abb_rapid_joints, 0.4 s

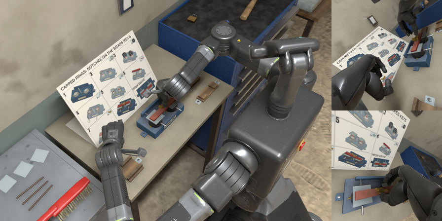R joints 90 10 -90 107 56 -113 125, 434 -3 132, 4 0 -100, 82 -57 4, 30, tips 14 24 124, 23 70 125, 6 69 125, -10 40 66, -22 39 59. L joints 26 69 -28 117 89 -37 -20, 450 226 121, 27 -31 -91, -62 67 -41, 9, tips 17 -30 106, 18 -64 108, 6 -44 74, -10 -40 66, -21 -39 59. Torso joints 307. Base. Camera -118 660 1157, 39 -48 -78, -77 -63 0
T_ROB_R: MoveAbsJ [89.8,9.9,-90.4,106.5,55.9,-113.5,124.9], vmax, fine, tool0;
T_ROB_R: g_MoveTo 30.4;
T_ROB_R: Set_thumb [14.4,23.9,124.4];
T_ROB_R: Set_index [23.1,69.6,124.8];
T_ROB_R: Set_middle [5.9,69.0,125.2];
T_ROB_R: Set_ring [-10.0,40.4,66.1];
T_ROB_R: Set_little [-21.6,39.4,59.3];
T_ROB_L: MoveAbsJ [26.1,68.7,-28.2,117.4,89.1,-37.5,-19.6], vmax, fine, tool0;
T_ROB_L: g_MoveTo 9.3;
T_ROB_L: Set_thumb [17.5,-29.8,106.4];
T_ROB_L: Set_index [17.9,-64.3,108.0];
T_ROB_L: Set_middle [6.0,-44.0,74.3];
T_ROB_L: Set_ring [-9.8,-40.3,66.1];
T_ROB_L: Set_little [-21.2,-39.4,59.4];
Set_torso [306.6];
Set_base [0.0,0.0,0.0];

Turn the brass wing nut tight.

T_ROB_R: MoveAbsJ [100.1,8.0,-102.5,113.8,53.0,-108.7,127.7], vmax, fine, tool0;
T_ROB_R: g_MoveTo 30.6;
T_ROB_R: Set_thumb [14.2,23.6,124.4];
T_ROB_R: Set_index [23.0,69.8,124.8];
T_ROB_R: Set_ring [-10.1,40.4,66.2];
T_ROB_R: Set_little [-21.4,39.4,59.3];
T_ROB_L: MoveAbsJ [26.2,68.7,-28.2,117.4,89.2,-37.6,-19.4], vmax, fine, tool0;
T_ROB_L: g_MoveTo 9.2;
T_ROB_L: Set_thumb [17.6,-29.8,106.4];
T_ROB_L: Set_index [18.1,-63.9,108.0];
T_ROB_L: Set_middle [6.0,-44.0,74.2];
T_ROB_L: Set_ring [-9.8,-40.4,66.3];
T_ROB_L: Set_little [-21.2,-38.6,60.0];
Set_torso [305.5];
Set_base [0.0,-0.1,0.0];
